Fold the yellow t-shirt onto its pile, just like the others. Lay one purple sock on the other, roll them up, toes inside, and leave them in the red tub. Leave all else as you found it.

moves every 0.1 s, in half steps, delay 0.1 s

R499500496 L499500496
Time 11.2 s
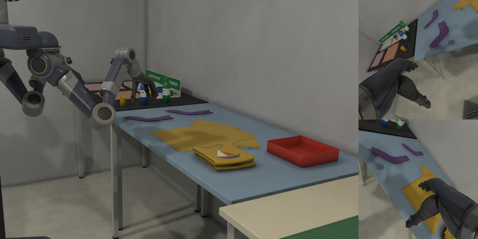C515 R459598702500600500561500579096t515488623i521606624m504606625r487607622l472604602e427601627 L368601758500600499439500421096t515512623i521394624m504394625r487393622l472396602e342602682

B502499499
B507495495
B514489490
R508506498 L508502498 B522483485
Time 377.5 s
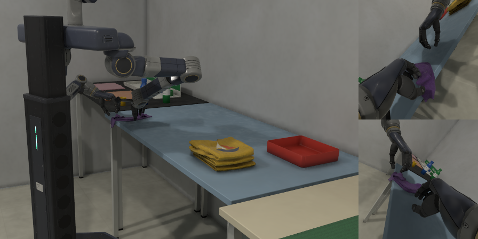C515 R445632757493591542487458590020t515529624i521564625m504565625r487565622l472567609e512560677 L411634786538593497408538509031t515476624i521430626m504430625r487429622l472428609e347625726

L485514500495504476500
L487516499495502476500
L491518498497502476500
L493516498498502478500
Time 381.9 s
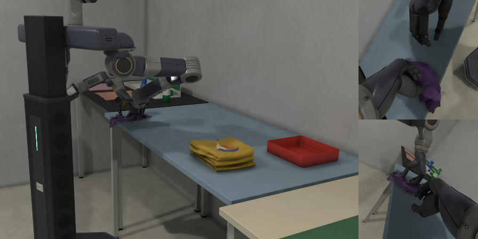C515 R445632757493591542487458590020t515529624i521564625m504565625r487565622l472567609e512560677 L427637785482598502402482509021t515471624i521435625m504435625r487435622l473433609e348612759

L501502498
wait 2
Li500498501
L501500498499500498500t500509500i500488501m500490501r500491500l500491500
L503500497499500496500t500517500i500477500m500479500r500483500l500486500
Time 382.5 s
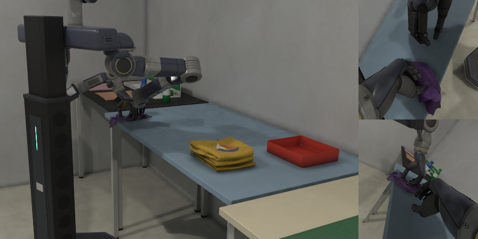C515 R445632757493591542487457590020t515529624i521564625m504565625r487565622l472567609e512560677 L428638785482598502402482510020t515471624i521437625m504435625r487435622l473432609e348613759

L503502497501500496500t500517500i500473499m500476499r500484500l500484500
L503502497501500496500t500511500i500476498m500480499r500490500
L505504496499500496500i500483498m501487499
L506504498499500496500
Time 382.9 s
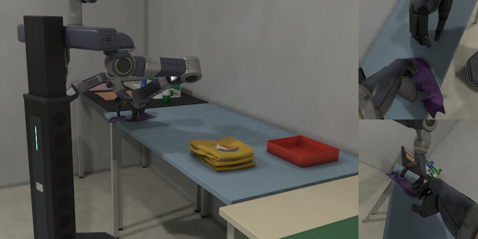C515 R445632757493591542487457590020t515529624i521564625m504565625r487565622l472567609e512560677 L429638784487599502401486510063t515489624i521411624m504411624r487418622l472416609e348613758

L506504498i501497500m500498500
L505502496499502498500t500493500i500506502m500500501
L505502496499502498500t500488499i500511502m499503501
L505502496499500498500t501485498i500513501m500505501
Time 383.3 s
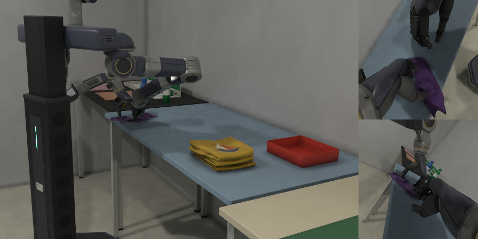C515 R445632757493591542487458590020t515529624i521564625m504565625r487565622l472567609e512560677 L431638784490599501401490511063t515486624i521408624m504408624r487417622l473415609e348614757

L505502496
L506502498500500500500t500495499i500507500m500503500r500502500l500502500
Lt500499501m500502501r500504500l500504500
L499502498500500500500t499502501l500504500
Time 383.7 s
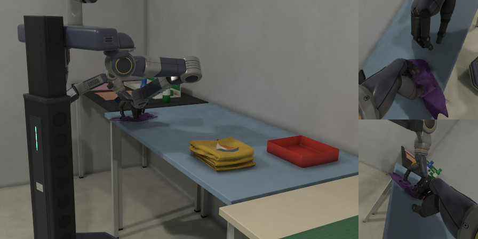C515 R445632757493591542487458590020t515529624i521564625m504565625r487565622l472567609e512560677 L432638784491600501401491511042t516474623i521419625m504414624r487418622l473416609e348614757

Lm500501501r500504500l500503500
Lm500501500l500502500
Lt500502500
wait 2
Lt500502500
L498496499t500497500i500502500m500501500
L498490499t501493499i500504500m500502500
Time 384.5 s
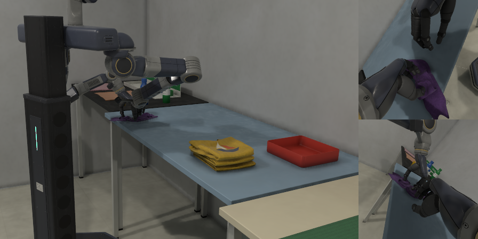C515 R445632757493591542487457590020t515529624i521564625m504565625r487565622l472567609e512560677 L432638784491600501401491510044t515478624i521420625m504416625r487423622l472421609e348614757

L499484498t501490499i500505500
L499480498i500505500m500503500r500501500l500501500
L499484498t499511501i500500501m500506500
Li500499500
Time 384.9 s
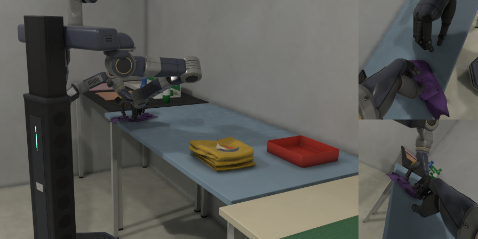C515 R445632757493591542487458590020t515529624i521564625m504565625r487565622l472567609e512560677 L432635784491600501401491510033t516469623i521425625m504418625r487423622l472421609e349613758

hold
hold
hold
hold
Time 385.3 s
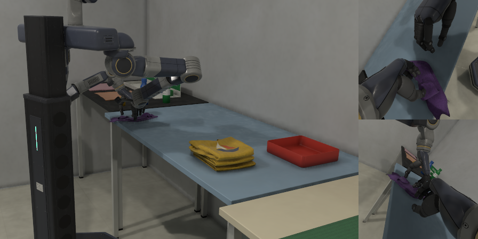C515 R445632757493591542487458590020t515529624i521564625m504565625r487565622l472567609e512560677 L432635784491600501401491510044t515483624i521424625m504424625r487423622l472421609e349613759

hold
L489492497501500496500t500509500i500491500m500491500r500491500l500491500
L476488494499500490500t500517500i500483500m500483500r500485500l500484498
L472490495499500490500t500519500i500482500m500481500r500483500l500483496
L472492495499500490500i500487500r500487499
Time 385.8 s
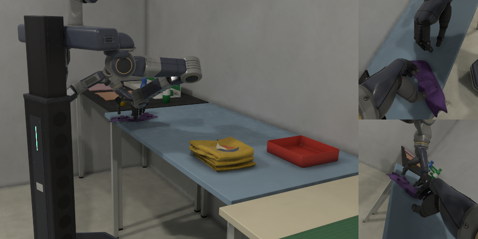C515 R445632757493591542487458590020t515529624i521564625m504565625r487565622l472567609e512560677 L429633784495600500401495510066t515494624i521412625m504412625r487413622l472409608e347615756

L472498495497500490500
L472502497497500490500
L472504497499502490500
L472504497500502492500
